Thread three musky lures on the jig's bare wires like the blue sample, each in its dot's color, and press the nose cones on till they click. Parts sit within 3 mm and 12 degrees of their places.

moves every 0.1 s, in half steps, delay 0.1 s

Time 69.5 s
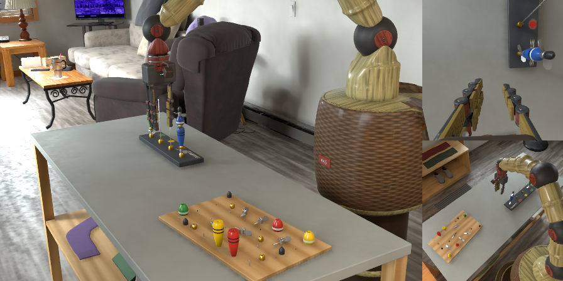C518 R459612645500600501589500546037e545483657

R526522397499506499500
R526524397499506501500
R526524399499506501500
R526526399497506500500
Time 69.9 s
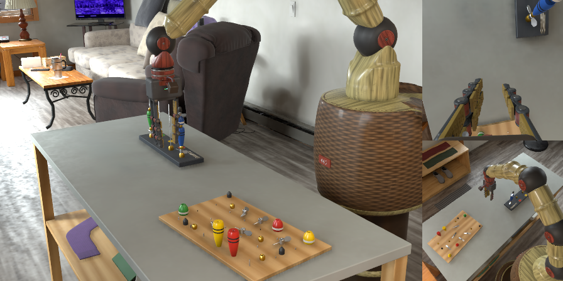C518 R464617622500600501591500543037e546485645

R526526399497506500500
R525526401
R525528401500504500500
R525528401500506500500
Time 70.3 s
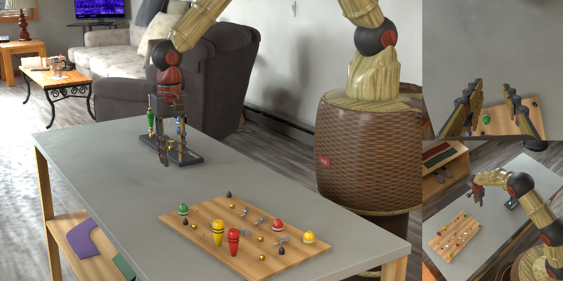C518 R470624600500600501592500539037e546490633

R523530405497506500500
R522530412497506500500
R518528428
R514524443499502501500
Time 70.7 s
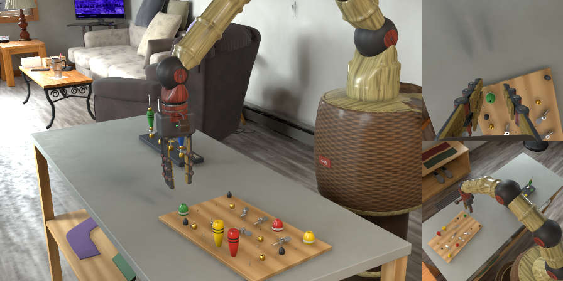C518 R475631579500600501594499535037e546498621

R508520466
R506516483497502500500
Re489510489
R501498501
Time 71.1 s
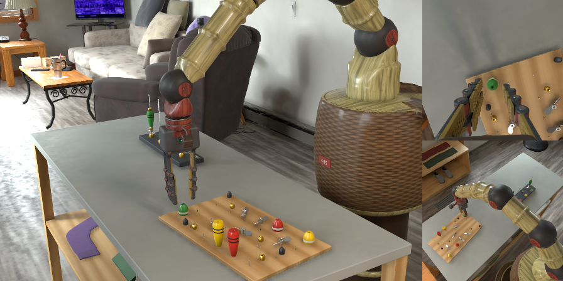C518 R476637569500600501594499533037e546503615

hold
hold
hold
hold
R500496506
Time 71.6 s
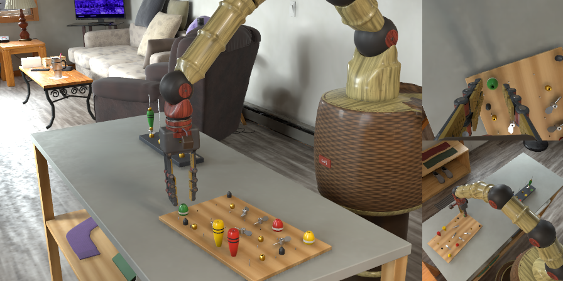C518 R477637569500600500594500533037e545502615

hold
hold
hold
R500516503
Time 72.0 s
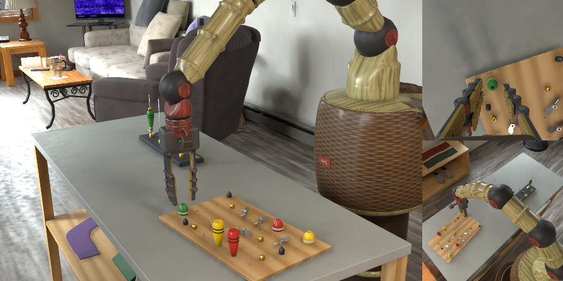C518 R476637570500600500594500533037e545502615

R503536503
R504540504
R503528503
R503512503
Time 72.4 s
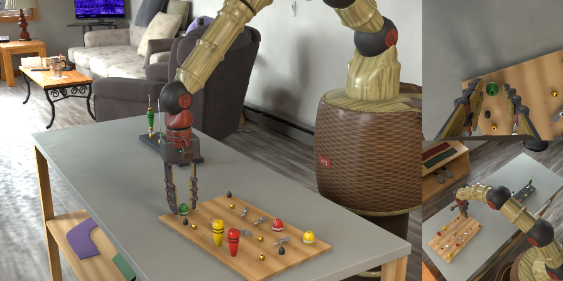C518 R476644570501600500594499533037e544506614

hold
hold
R500496503499500501462
hold
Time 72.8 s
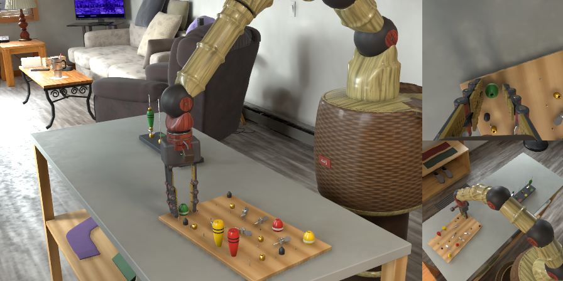C518 R477645570500600500594500533037e543507614

hold
hold
hold
hold
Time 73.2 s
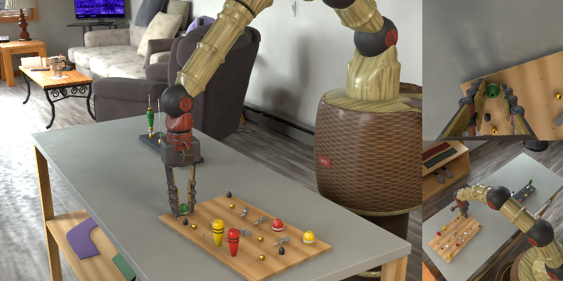C518 R476645570500600500594500533024e543507614

hold
hold
hold
hold
R501476504
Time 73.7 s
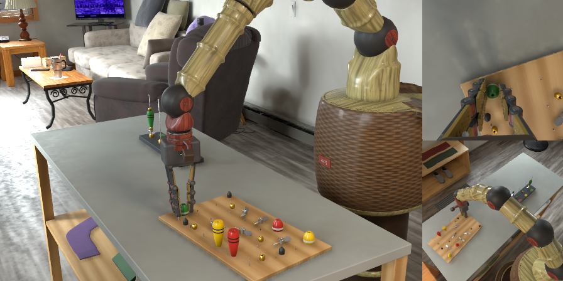C518 R476645570500600500594500533023e543507614

R500456511500498500500
R493444535
R489448562501496499500
R482450584500494500500
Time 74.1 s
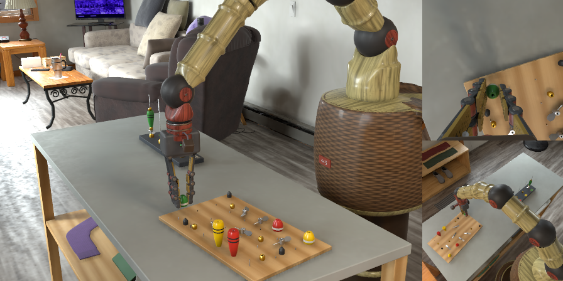C518 R476638573499600500594501534023e545502617

R478456593500494500500
R478460599501496499500
R479462601501496499500
R478464602501494499500
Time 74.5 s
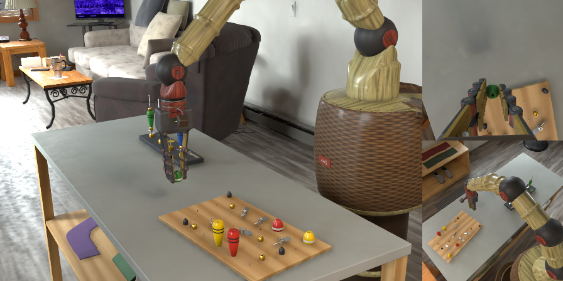C518 R471629592500600499593501537023e545493628

R479464603501494499500
R478466602501494501500
R478468602501494501500
R478468602501494499500
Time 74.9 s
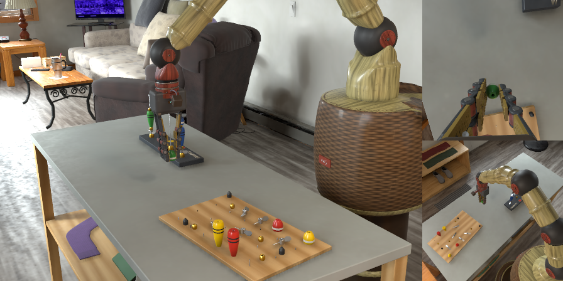C518 R467622614500600499591501541023e545487641

R478468602501494499500
R478470602
R479470603501496501500
R479470603501494501500
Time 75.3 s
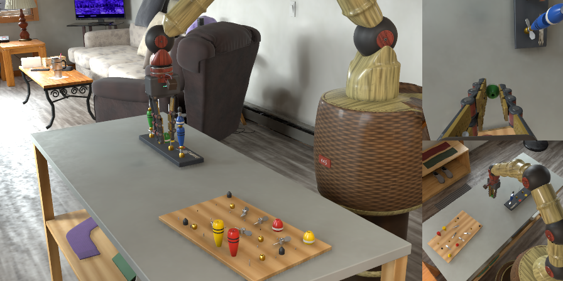C518 R461616636500600499589500545023e544484652

R478470602501494499500
R478470602501494499500
R477472601501494501500
R479474601501494501500
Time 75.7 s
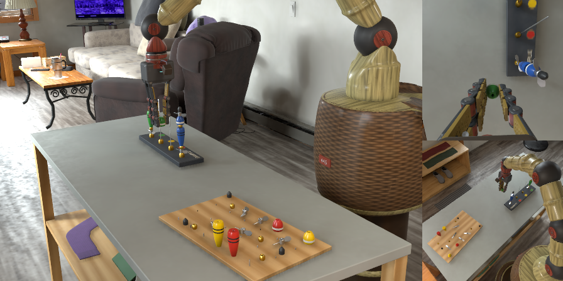C518 R456610658500600499587500549023e544483663

R479472601501496501500
R479472601503496500500
R479472601503494500500
R481474599500494500500
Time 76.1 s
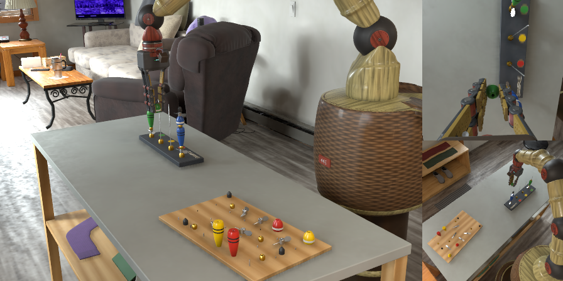C518 R451605680500600499585500552023e542483674

R479474601501494501500
R478476602501494501500
R479478601501494501500
R482482598
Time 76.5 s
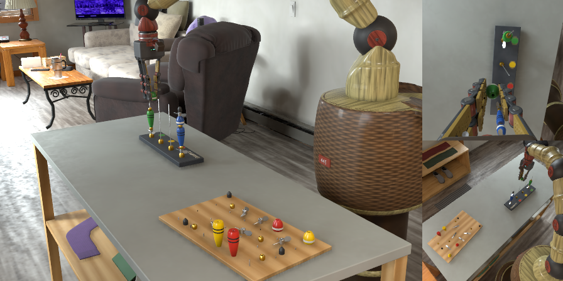C518 R446600703500600499583500556023e540487684

R484486593503496500500
R484490579503496500500
R488496561501496501500
R493504538
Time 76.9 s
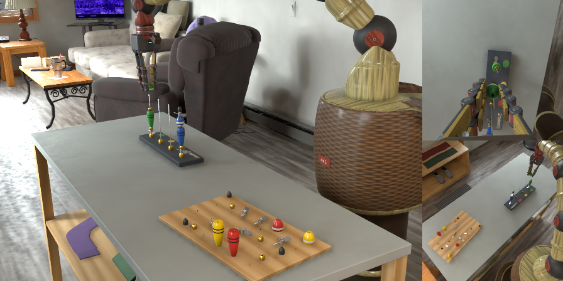C518 R441598723501600500581500559023e536494694

R499508521
R503506508
hold
hold
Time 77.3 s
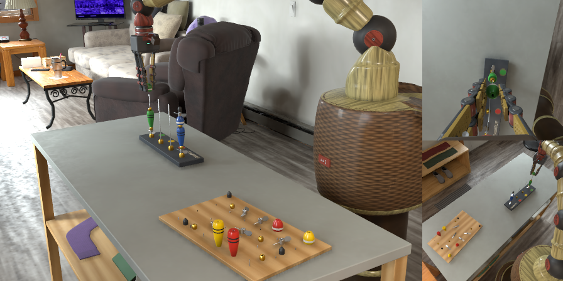C518 R440600729500600500580500560023e535497697

hold
hold
R503496497
R504496496
hold
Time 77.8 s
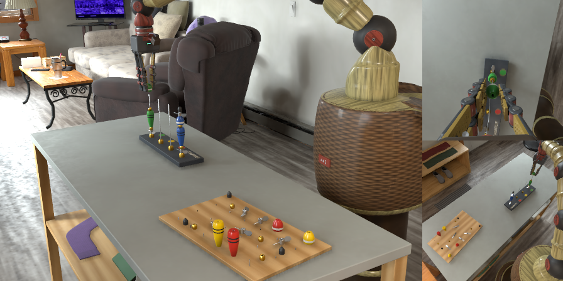C518 R440600729500600500580500560023e535497697

hold
hold
R503496497
R503500497
R504504499
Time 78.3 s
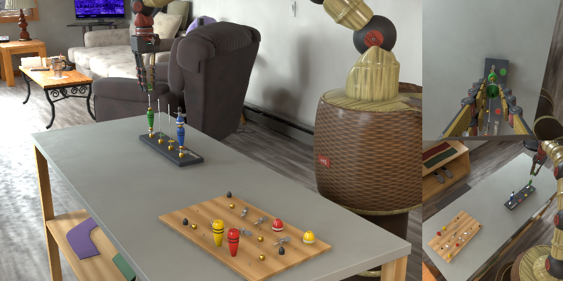C518 R440600728500600500580500560023e535496697

R504508499
R504508499
R504508499
R504506499
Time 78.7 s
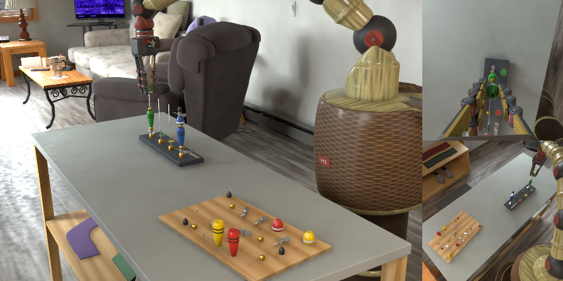C518 R440602728500600500580500560023e535497697

R504506499
R504506499
hold
hold
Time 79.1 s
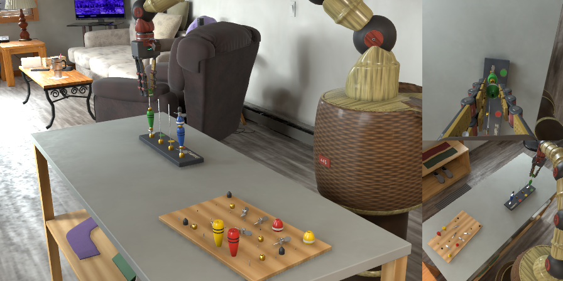C518 R441604728500600500580500560023e534498697

hold
hold
R501510499
R501526499
R504536499
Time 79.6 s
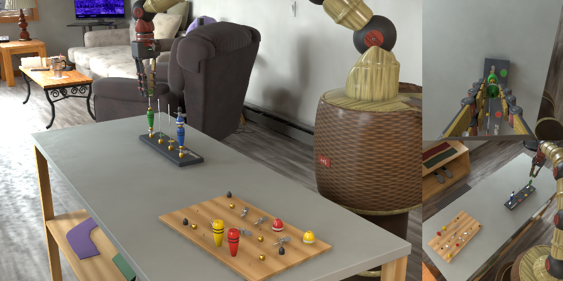C518 R440605728500600500580500560023e534499697

R504534499
R504526499
R504518499500500500512
hold
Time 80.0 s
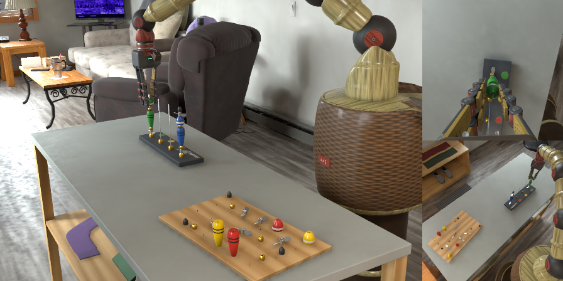C518 R440613728500600500580500560023e532502698

hold
hold
hold
hold
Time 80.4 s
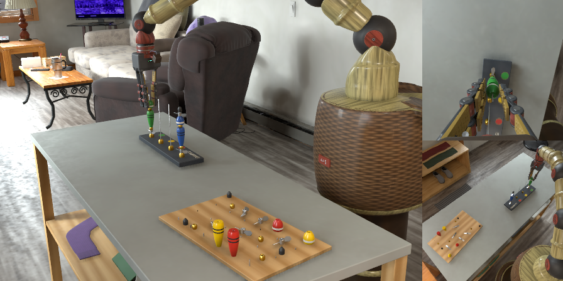C518 R440615728500600500580500560029e532503698

hold
hold
R503474500
R504448499500500500489
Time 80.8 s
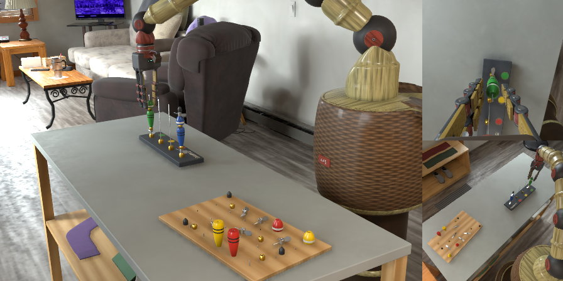C518 R440614728500600500580500560035e532503698

R504426496
R510420487500504500500
R520430463500508500500
R531446435500510500500
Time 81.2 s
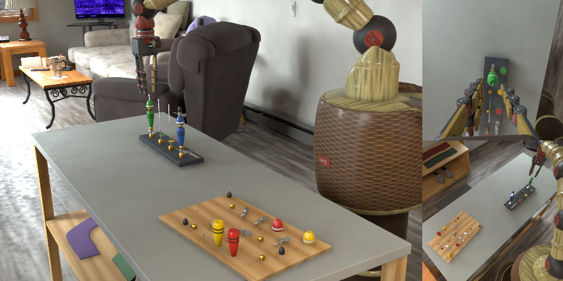C518 R441600727500600500582500558029e535496697

R540464413500512500500
R546474405500512500500
R549482402499512499500
R549488402499512499500
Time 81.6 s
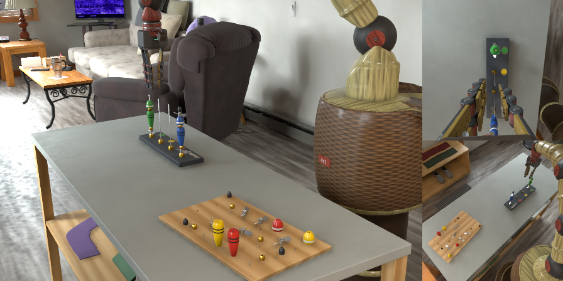C518 R450593708499600500586501551024e544483687

R549492402499514499500
R550496401499514499500
R550496401499512499500
R550500401499512499500
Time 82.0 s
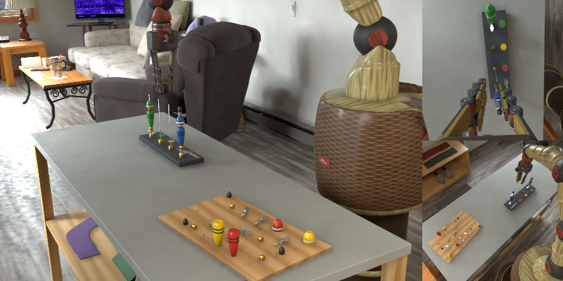C518 R460592687499600500591500542024e552475677

R547500401499512499500
R547502401499512499500
R549502402499514499500
R549504402499514499500
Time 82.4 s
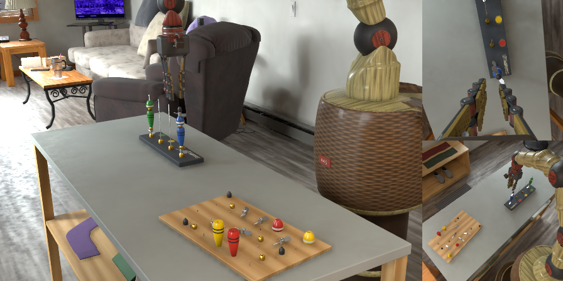C518 R470593665500600500594500533024e558469668

R549504402500512500500
R547504401499512501500
R549506402497512500500
R549508402499512499500
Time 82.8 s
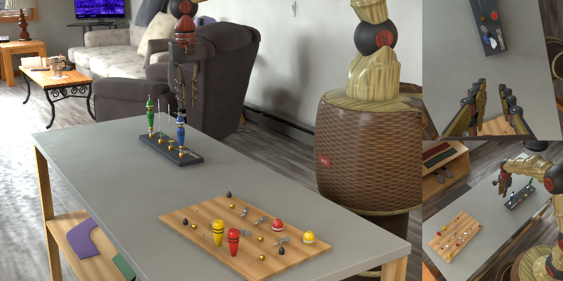C518 R480595644499600501597501524024e565466659

R547510404499512499500
R547512404499514499500
R547514404497514500500
R547516404497512500500
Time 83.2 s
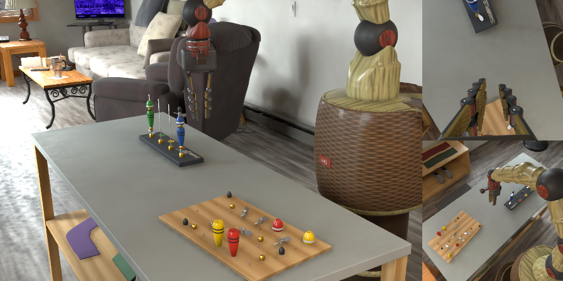C518 R490598622500600501599500514024e569465650

R547518406499512499500
R546522408499512499500
R545526409497512500500
R545530409497514500500
